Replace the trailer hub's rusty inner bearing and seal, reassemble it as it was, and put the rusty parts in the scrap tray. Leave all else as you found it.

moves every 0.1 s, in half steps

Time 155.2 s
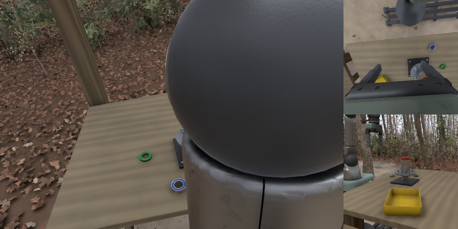C533 R537575361500600500401500487110e509511275

hold
B500495500
B500484500
B500468500
B501455499
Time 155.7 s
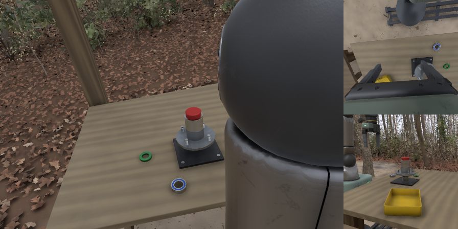C533 R544575362500600500401500487110e516511276

B501447499
B500445500
B501448500
B501456499
B500468499
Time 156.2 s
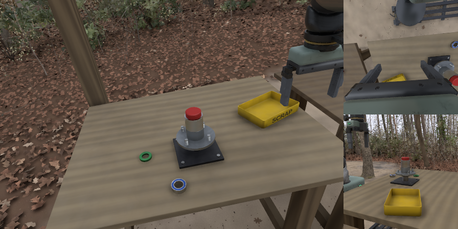C533 R574575366500600500401500488110e544511280

B500484500
hold
hold
hold
hold
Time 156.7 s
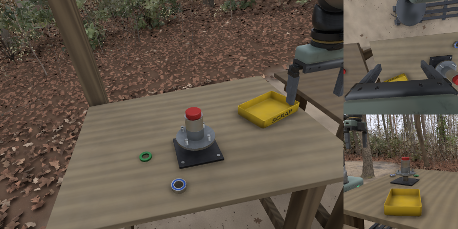C533 R576575367500600500401500488110e548511281

hold
R483502508500502500468
R461504515
R435506527500502500500
R416508533
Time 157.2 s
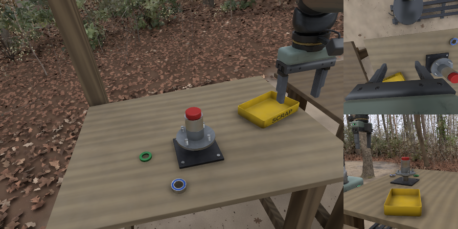C533 R566576371500600500401500489078e548511282

R405510539500502500500
R404510537
R405510539500502500500
R405508539502504501500
R407510537
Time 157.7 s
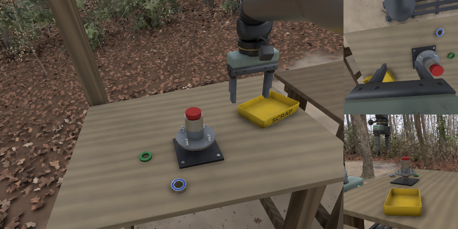C533 R539579381500600500400500492078e545513290

R407510537500502500500
R405510539500502500500
R405510539
R408510538502502501500
R412510536
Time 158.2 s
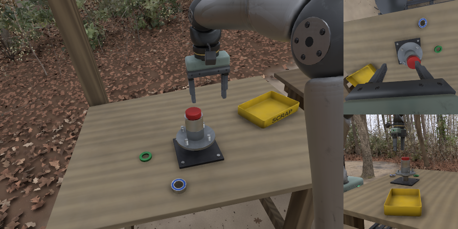C533 R513582392500600500400500493078e540518304

R429508528500502500500
R452506519500504500500
R476504511
hold
hold
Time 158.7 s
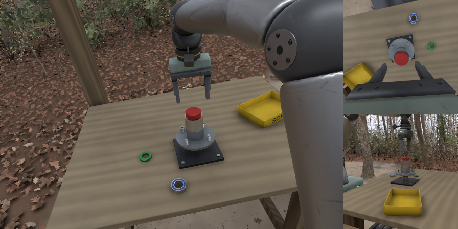C533 R504583396500600500400500495078e536521311

hold
R498514499500504500500
R498532499500508500500
R497556501500510500500
R498576499500510500500
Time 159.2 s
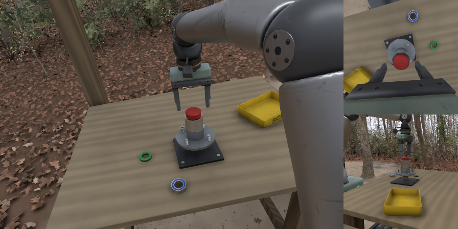C533 R504592395500600500400500501078e535521311

R498578499500508500500
R500564500502506501500
R500542500502504501500
R500522500
hold
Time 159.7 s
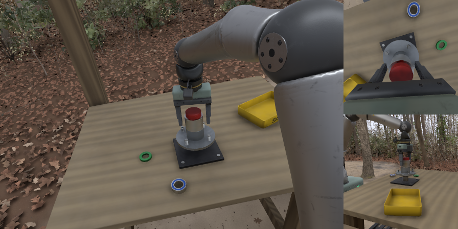C533 R504605395500600500400500505078e535523313

R500502500
hold
hold
R500500500500500500460
R500500500500500500460
R500500500500500500460
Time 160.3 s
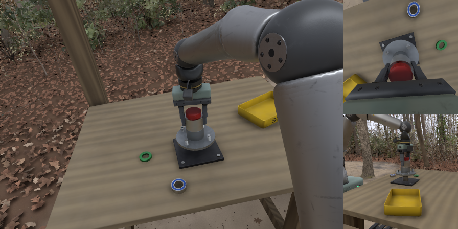C533 R504605395500600500400500505057e535523313

R501500498500500500490
R500498500498500499490
R500492500498500499490
R500486500500500500500
R501478498
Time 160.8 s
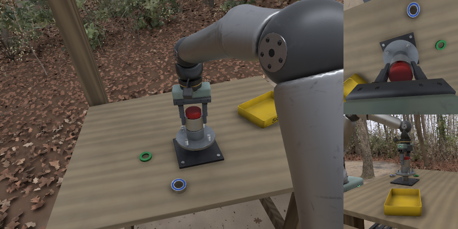C533 R504603395500600500400500505058e535522313

R501478498
hold
R500496500
hold
hold
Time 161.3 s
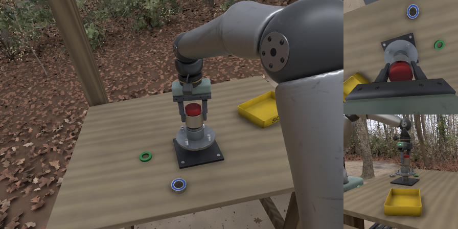C533 R504601395500600500400500505058e535522313

R500482500500508500500
R500464500500516500500
R499450497500518500500
R502446489500518500500
R507458467500518500500
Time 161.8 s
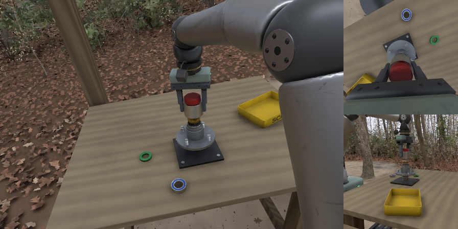C533 R504590393500600500402500520058e535521310

R511482440500518500500
R511512421500518500500
R513534415500516500500
R514552421498516499500
R511564428497518501500
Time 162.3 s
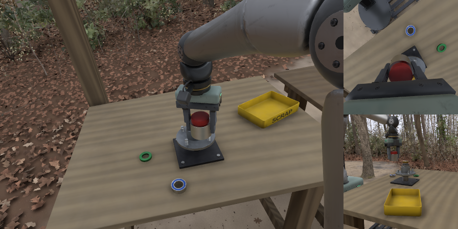C533 R507598372500600500407500536058e538514292

R509576439499518502500
R510584449500518500500
R507590464500518500500
R505590474500518500500
R503582485500516500500
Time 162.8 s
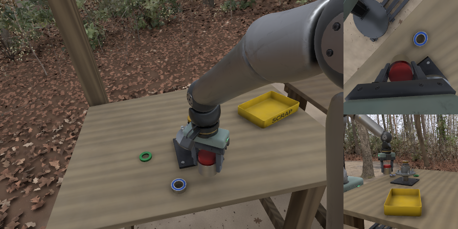C533 R509620362500600500414500550058e538513290

R500568493500514500500
R499546497
R500524500
R500508500
hold
hold
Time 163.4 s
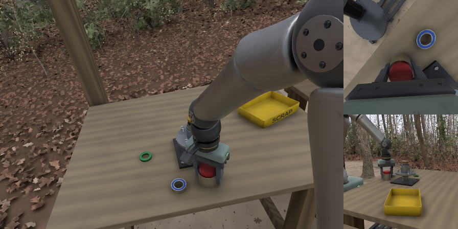C533 R509631361500600500417500556058e536515296

R500502500500500500520
hold
hold
hold
R500492500500506500500
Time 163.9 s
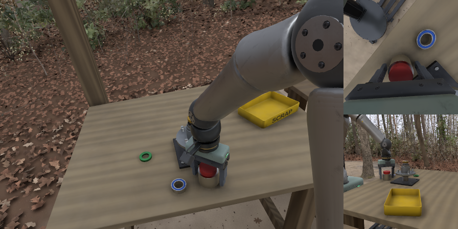C533 R509631361500600500417500556078e536515296

R500478500500514500500
R500456500500518500500
R500428500500522500500
R498410506500524500500
R497406515500522500500
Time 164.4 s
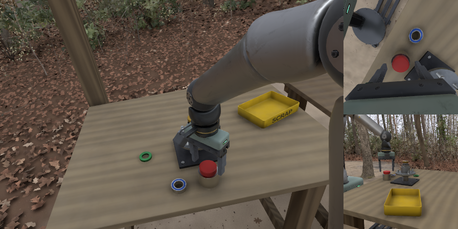C533 R509616361500600500428500570078e538513288

R494414534500522500500
R491424554500522500500
R489440572500522500482
R486454584500522500500
R486472591500524500500
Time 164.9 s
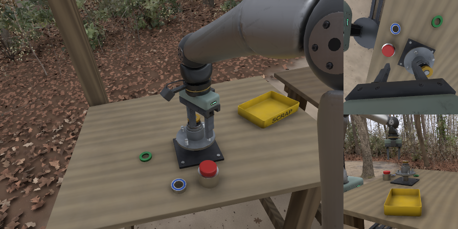C533 R507596377500600500445500583060e536514294

R485490596500524500500
R488506581500522500500
R490522556500520500500
R495528530502516501500
R498526511
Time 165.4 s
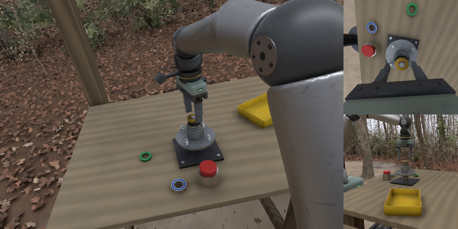C533 R504599395500600500463500593060e531522311

R500516500
R500506500
R500502500500500500500
R500500500
hold
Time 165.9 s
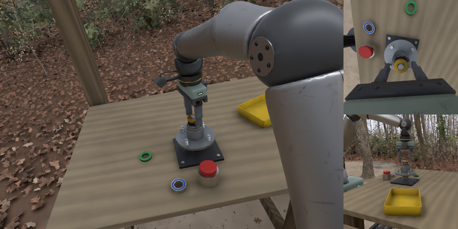C533 R504601395500600500463500593060e531522311

R500500500500500500467
R500500500
hold
hold
R500492500500504500500
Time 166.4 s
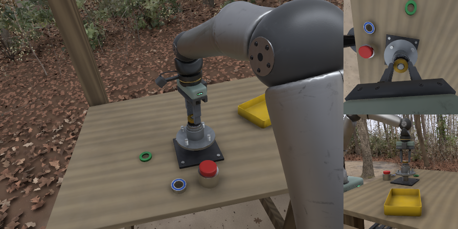C533 R504601395500600500464500593039e531522312

R500478500500512500500
R495466497500518500500
R487460491500518500500
R469474482500518500500
R444506468500518500500
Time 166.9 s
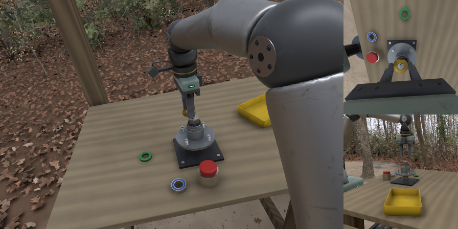C533 R499593392500600500479500598039e530521309

R428536460500518500500e485498490
R428554460500520500500
R435568464500520500500
R436578466500518500500
R448586470500518500500
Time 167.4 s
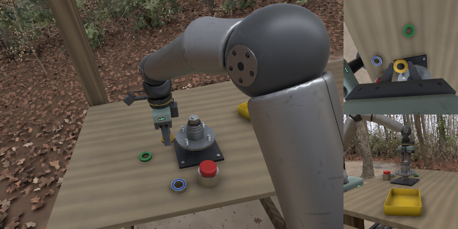C533 R480611382501600500498500600039e524522308

R459592475499518502500
R470588483501518503500
R482582491502518501500
R493564496500512500500
R498538499
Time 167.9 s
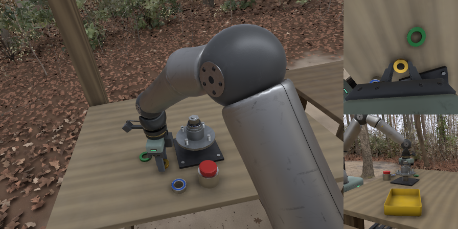C533 R474633379500600500512500599039e517527314

R500516500
R500506500
hold
hold
R500502500500502500521
hold
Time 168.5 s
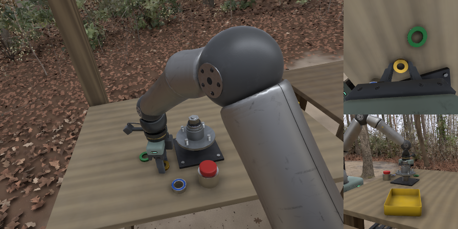C533 R474634379500600500512500599040e516527314

R500500500
hold
R500490500
R500472500500506500500
R503448502500510500500
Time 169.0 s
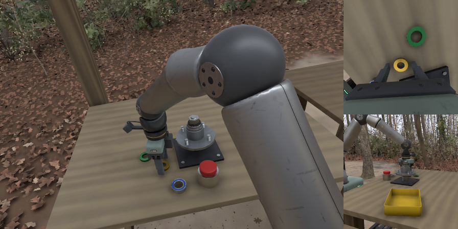C533 R474631379500600500515500599060e517527313

R508422505500510500500
R518410509500510500500
R526406515500510500500
R536412521500508500486
R547420526500508500500
